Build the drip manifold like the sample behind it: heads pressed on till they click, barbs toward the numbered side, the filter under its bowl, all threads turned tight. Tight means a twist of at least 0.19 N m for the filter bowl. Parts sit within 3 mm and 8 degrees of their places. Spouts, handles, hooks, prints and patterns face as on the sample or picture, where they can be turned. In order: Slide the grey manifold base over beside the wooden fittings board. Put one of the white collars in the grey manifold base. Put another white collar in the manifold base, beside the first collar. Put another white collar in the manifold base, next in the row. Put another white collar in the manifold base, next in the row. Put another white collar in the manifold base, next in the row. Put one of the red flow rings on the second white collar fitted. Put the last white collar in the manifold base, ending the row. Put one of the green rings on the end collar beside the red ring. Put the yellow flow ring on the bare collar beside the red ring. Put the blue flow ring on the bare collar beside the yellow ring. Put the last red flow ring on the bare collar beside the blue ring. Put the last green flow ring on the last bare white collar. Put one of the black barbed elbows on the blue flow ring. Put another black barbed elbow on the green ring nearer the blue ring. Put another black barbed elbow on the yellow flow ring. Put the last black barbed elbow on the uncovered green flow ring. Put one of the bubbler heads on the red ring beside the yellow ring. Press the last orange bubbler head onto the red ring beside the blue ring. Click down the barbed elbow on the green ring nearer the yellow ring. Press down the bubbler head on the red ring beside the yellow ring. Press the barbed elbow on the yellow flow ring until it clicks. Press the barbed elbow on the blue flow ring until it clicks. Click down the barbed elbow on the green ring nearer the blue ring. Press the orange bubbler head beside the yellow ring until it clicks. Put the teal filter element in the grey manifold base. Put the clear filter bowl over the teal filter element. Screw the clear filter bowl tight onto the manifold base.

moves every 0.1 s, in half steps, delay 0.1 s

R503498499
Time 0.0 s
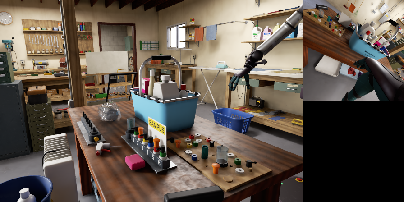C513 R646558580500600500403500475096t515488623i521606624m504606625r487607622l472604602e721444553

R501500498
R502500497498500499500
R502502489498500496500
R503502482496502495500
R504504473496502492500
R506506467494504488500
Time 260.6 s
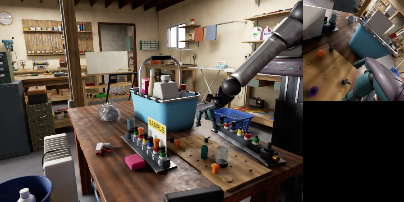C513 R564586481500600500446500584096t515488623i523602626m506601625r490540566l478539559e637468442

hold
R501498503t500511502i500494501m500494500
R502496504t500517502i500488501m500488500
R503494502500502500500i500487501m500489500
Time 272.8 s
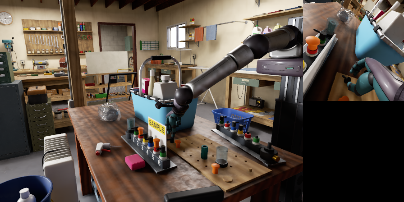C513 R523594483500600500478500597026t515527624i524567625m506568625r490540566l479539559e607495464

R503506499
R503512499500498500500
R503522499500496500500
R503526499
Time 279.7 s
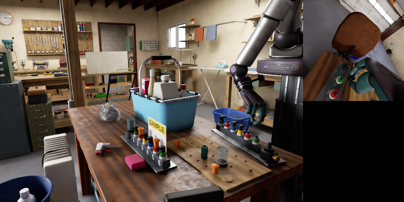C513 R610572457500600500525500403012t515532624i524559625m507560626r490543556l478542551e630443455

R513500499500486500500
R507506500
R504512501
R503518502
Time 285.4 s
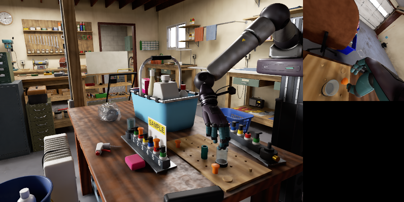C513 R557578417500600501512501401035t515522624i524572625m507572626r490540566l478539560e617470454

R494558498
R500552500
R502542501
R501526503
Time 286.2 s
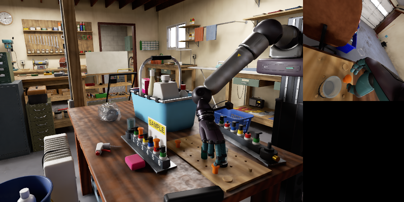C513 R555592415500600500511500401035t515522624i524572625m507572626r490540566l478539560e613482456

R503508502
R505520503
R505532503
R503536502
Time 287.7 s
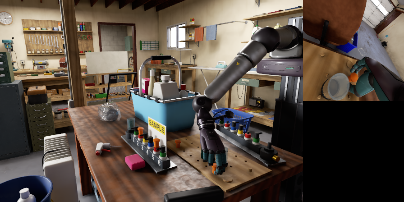C513 R556601415500600500511500401030t515524624i524569625m507569625r490540566l478539560e612489457

Rt500504500i500495500m500495500
Ri500495500m500495500
Rt500504500i500495500m500495500
Rt499504500i500495500m500495500
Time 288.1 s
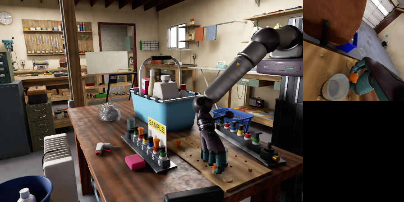C513 R556601415500600500511500401019t516529624i524563625m507562625r490540566l478539560e612490457

Rt499504500i500495500m500495500
Rt500499500i500495500m499500500
hold
R501496503t500506498i499499499m500496498l501500499
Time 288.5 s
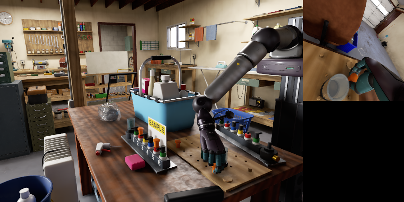C513 R556601415500600500511500401015t515529625i524558626m506560626r490540566l478539560e612489457

R501488503t501512497i499498498m500494498r500500497l501500497
R501468503t501508498i499499499m500497499
R502446504t501507499i500497500m500496499r500500497l501500497
R507422507500502500500t500508498i499496499m500495498r500500497l501500497
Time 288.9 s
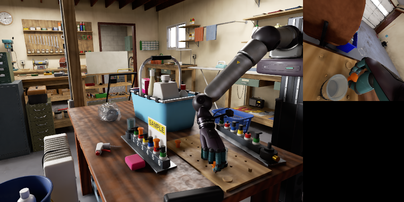C513 R556598415500600500511500401013t515532624i524559625m506559626r490540563l479539557e612488457

R516406516500506500500
R532400532500512500500r500500497l500500498
R551406550500518500500t501509498m499494498r500501497l500501498
R570422570498524499500t501511497i499495498m499494497e550386488
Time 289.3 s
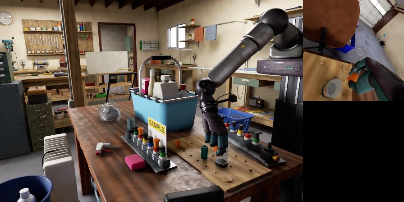C513 R559583418499600500507500400012t515532624i523558625m506559626r490540560l479539554e616473454

R585438585501528498500t501512497m500493497r500501498l500501498
R594458596501532498500r500501498
R599474600501534498500l500501499
R604488603501534498500r500501499l500501499
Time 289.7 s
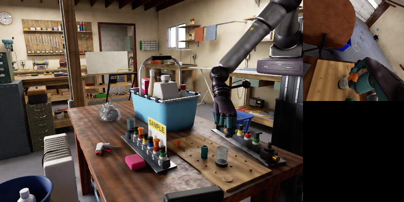C513 R573573432500600500490500401012t515532624i523558625m507559625r490542557l479540552e625454453

R603496605501534498500e532454503
R603498605501534498500e530470499
R599500603500534500500e525482495
R594500596500532500500e519490494
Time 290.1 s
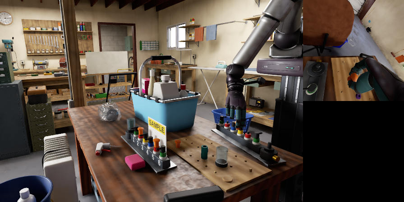C513 R590572449500600499470500405012t515532624i523558625m507559625r490542556l478541551e630444454

R587500589500530500500e510500492
R573498577503526499500e511504491
R559498563503520499500
R541500543501514498500t500508498i500497499m499495498r499501499l500501500
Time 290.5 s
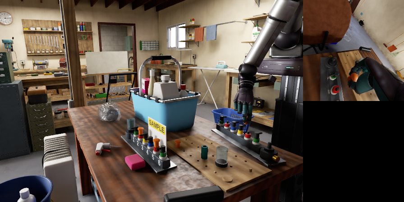C513 R604572464500600500454500411012t515532624i523558625m507559625r490542556l478541551e633444453

R527502528500508500500
R516508516r500501500
R507512507500502500500
R502518504
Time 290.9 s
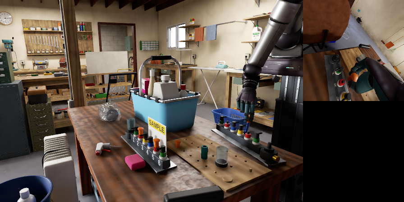C513 R609572468500600500449500414012t515532624i524558625m506559626r490543556l478542551e633445452

R501520503
R501518503
R502512501
hold
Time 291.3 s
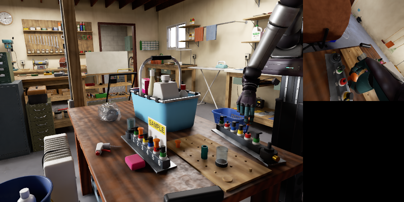C513 R609575468500600500449500414012t515532624i524558625m506559626r490543556l478542551e632449451

R501502503
hold
hold
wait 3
R503506502498500503500
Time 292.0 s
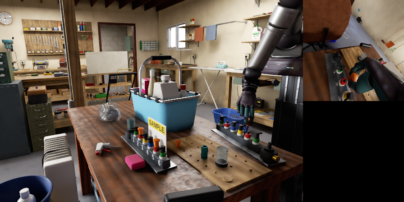C513 R609576468500600500449500414012t515532624i524558625m506559626r490543556l478542551e631450451

R503516502495500507500
R505526503493500510500
R504530505492500512500
R502528504
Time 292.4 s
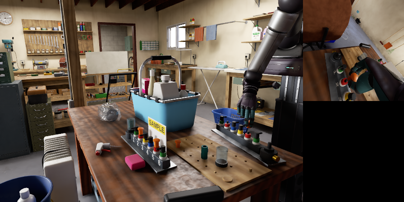C513 R609579468496600498449496414012t515532624i524558625m506559626r490543556l478542551e630454449

R502524504
R501518503
R502516501
hold
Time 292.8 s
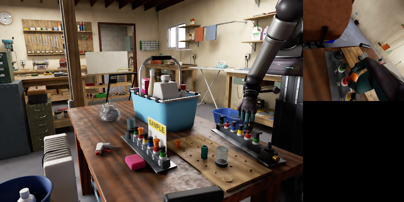C513 R609583468494600496449493414012t515532624i524558625m506559626r490543556l478542551e628461448

R501504503
Rt499509497m500494497
Rt499510497m500493497
Rt499511497i499496499
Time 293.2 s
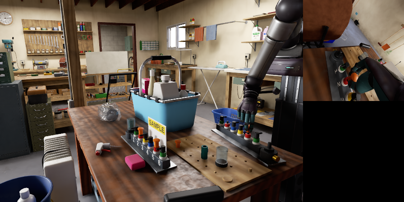C513 R609584468493600496449493414012t515532624i524558625m506559625r490543556l478542551e628462448

Rm500493497
R501502503t501519494i498492498m499489495l501499501
R501504503t502528488i498487495m499485492
R500508500t502530488m499484492e503512495
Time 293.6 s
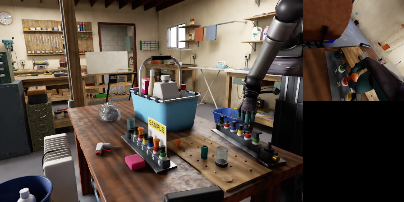C513 R609584468494600496449493414011t515532624i524558625m506558625r490543556l478542551e628462448

R499514502i497487495l500500499e502518494
R500520500m500484492
R499526502
R500526500
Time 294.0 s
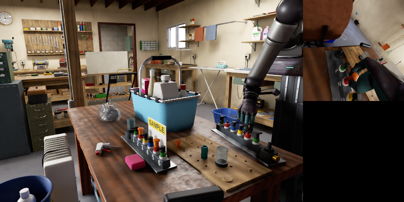C513 R609586468493600496449493414009t514533624i523556625m507558625r490543556l478541551e628464447

R502526501
R502528501500500500500t504530487i498488495m497486494
R502526501
R502522501
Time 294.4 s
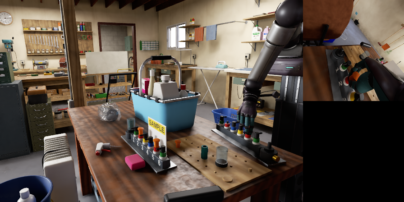C513 R609588468493600496449493414008t513533624i524556625m508557624r490543556l478541551e628466447

R500520500
R500518500
R500512500
R500510500
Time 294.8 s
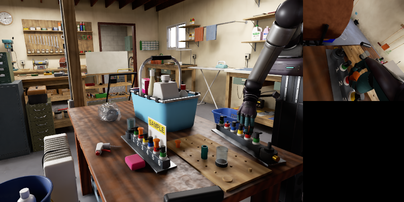C513 R609588468493600496449493414008t513534624i525555625m507557624r490543556l478541551e627467447

R500506500
hold
R500506500
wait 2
R502502501t503515495i498494498m499493497
R502500504t500501500i500499500m500499500
R502500504t500498500i500502500m500502500
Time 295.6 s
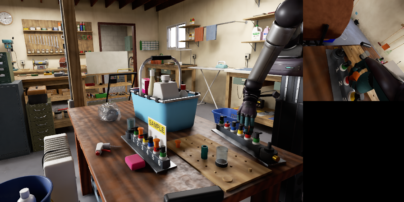C513 R609588468493600496449493414008t513533624i525556625m507557625r490543556l478541551e627466447

Rt500496500i500504500m500504500
R502500504t501491500i500512500m500511500r500499502l500499501
Rt502488500i500516500m500514500r500498506l501498505
Rt502493500i499511500m500512500r500499504
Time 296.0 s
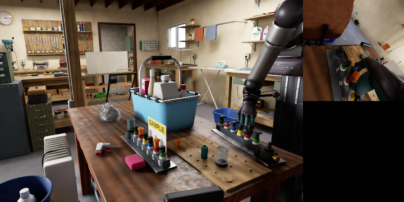C513 R609588468493600496449493414019t513528624i525562625m507563625r490543557l478541551e627467447

R501498503t501498500i499504500m500504500r500497504
R501492503m500499500r500498504l500500502
R501484503
R501466503l500500502
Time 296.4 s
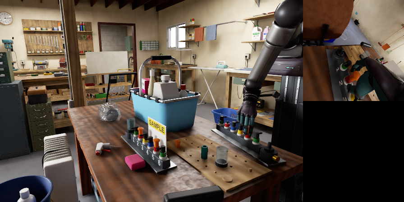C513 R609588468493600496449493414036t515521624i524572625m507573625r490540563l479539556e627466447

R498448503r500501502e515448506
R484436501498504499500l500500502e516432511
R469436503498508499500
R440448502499516497500
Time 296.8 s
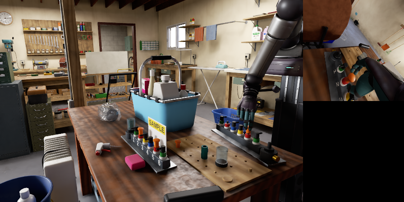C513 R609582469493600496449493414035t515522624i524572625m507572625r490540566l478539558e629458448

R413462503501522496500l501500501
R386478504501528496500
R368488504501532496500e469474537
R360496506501534496500
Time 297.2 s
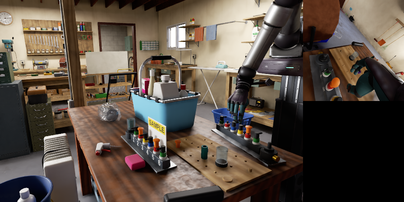C513 R598574468495600496441494420035t515522624i524572625m507572625r490540566l479539559e627448454

R358498504502536497500
R357498503502536497500
R357496503501536498500e459502535
R357496503501536498500e456508535
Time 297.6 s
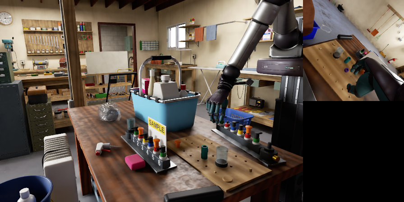C513 R571573469498600498424497435035t515522624i524572625m507572625r490540566l479539560e621446461

R360498506502536497500e454512539
R366498505502534497500
R376502504501532498500
R395512505500526500500
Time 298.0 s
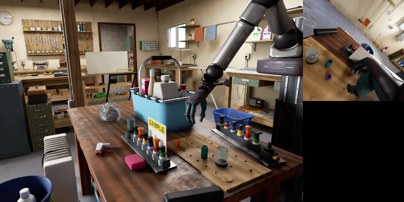C513 R547573469500600499412500452035t515522624i524572625m507572625r490540566l479539560e613447468

R414528504502522501500
R440546502502516501500
R463560501
R483566500
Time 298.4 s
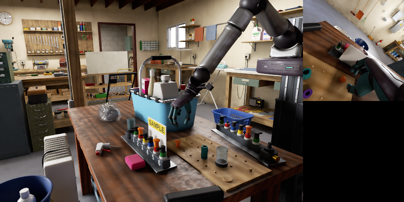C513 R531577469500600500406500465035t515522624i524572625m507572625r490540566l479539560e604453475

R494564501499502502500e490572479
R499554502e496558481
R502540501e499546484
R502524501e497528493
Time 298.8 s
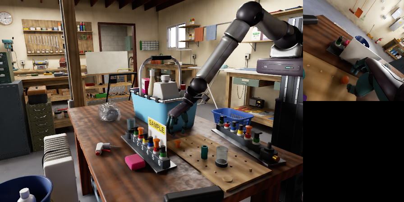C513 R528588469500600500406500467035t515522624i524572625m507572625r490540566l479539560e602464472

R502514501e500520493
hold
hold
hold
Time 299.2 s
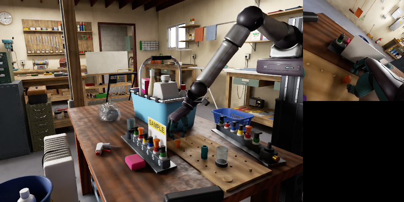C513 R528592469500600500406500467035t515522624i524572625m507572625r490540566l479539560e602467471

R502508501
R504520501
R506530499
R504536498
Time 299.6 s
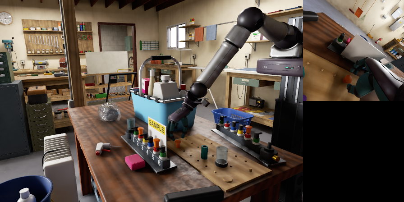C513 R529593469500600500406500467035t515522624i524572625m507572625r490540566l479539560e602469471

R503534499
R502528501
R502516501
R502508501
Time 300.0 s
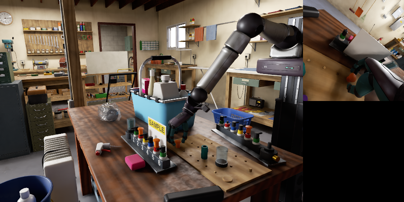C513 R529599469500600500406500467035t515522624i524572625m507572625r490540566l479539560e602474470

hold
hold
hold
R500500500t500504500i500496500m500496500
hold
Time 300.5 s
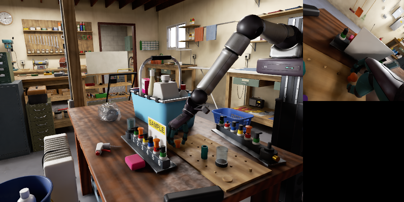C513 R529600469500600500406500467035t515522624i524572625m507572625r490540566l479539560e602476469

R499500502t500504500i500496500m500496500
R499500502t500503500i500496500m500496500
Rt500503500i500496500m500496500
Rt500503500i500496500m500496500
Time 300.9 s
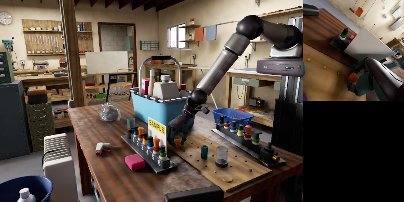C513 R529601469500600500406500467026t515526624i524567625m507567625r490540566l479539560e602476470

Rt500503500i500496500m500496500
Rt500503500i500496500m500496500
Rt500504500i500496500m500496500
Rt500498500i500495500m500496500
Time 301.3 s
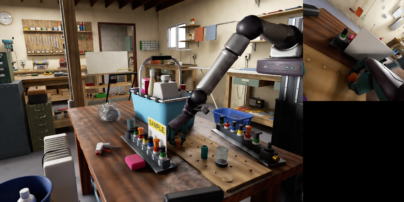C513 R528601468500600500406500467018t515529624i524562625m507562625r490540566l479539560e602476470

R502494501i500495500m499500500
R503488502i500495500
R505468503t500501500i499498500m499500500
R508448506500498500500t501506499i499498499m500497499r500500499l500500499
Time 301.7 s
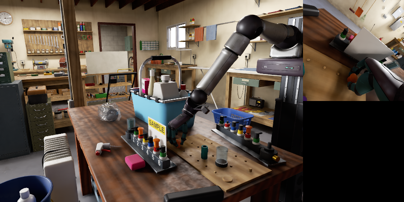C513 R528600468500600500406500467016t515528624i524557626m506560625r490540566l479539560e602475470

R523424513500494500500t501507499r500500497l500500497e511424505
R541410521500488500500i499498499m500497499e522410500
R564406534500480500500t500506499i499496499m500497499r500500497l500500497e530404499
R584412544500474500500t500507499m500496499r500500497e533406501
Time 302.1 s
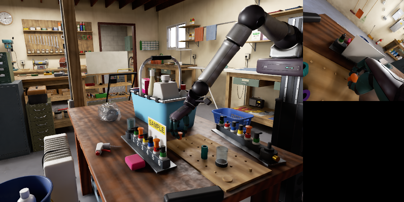C513 R531589470500600500407500464013t515530624i524557625m506559625r490540564l479539557e604464470

R601426555499470497500t500508498i499495498l501501498e531418504
R613440558499468497500t501509498i499495498m500495498r500500497l501501498
R621458564499464497500t501510497i499494498l500501498
R624472566500464500500t501510497m500494498r500500497l500500498
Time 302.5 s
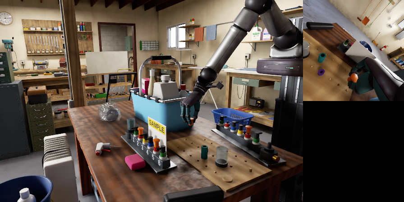C513 R545577477499600500412500452012t515530624i523557625m506559625r490540561l479540555e609450470

R626486567500462500500l500500498e499486512
R626494567498462499500r499501498l500501498e490500510
R624498566499462497500
R623500565499464497500
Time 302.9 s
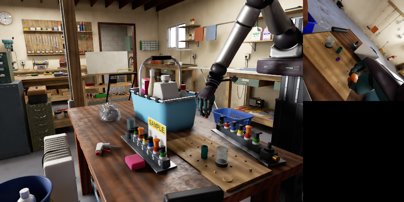C513 R568572489499600500427500432012t515530624i524556625m506558625r490541558l479541552e610446471

R618500562500466500500i499495498r500501499
R608500558500468500500e472528520
R591500548498472499500e475528512
R570500539499478497500m499495497r500501499e479526512
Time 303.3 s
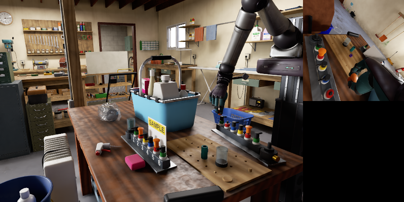C513 R588572500499600500442500418012t515530624i524556625m506558625r490542557l478541551e606449475

R550500527499486497500
R532502517500492500500t500509498i499496499
R518508510500496500500t500507498i499497499m500496498
R508514506
